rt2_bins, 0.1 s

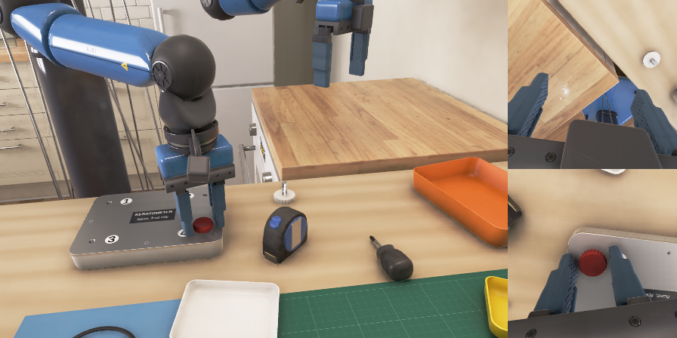R 593 -78 51, -1 0 -100, -33 -94 0, 37. L 589 246 205, 0 0 -100, 0 -100 0, 94. Base. Camera 983 -314 371, -67 58 -47, 67 74 -4

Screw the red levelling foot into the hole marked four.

0 128 128 128 128 127 150 168 128 128 128 128 128 128 0 128 128 128
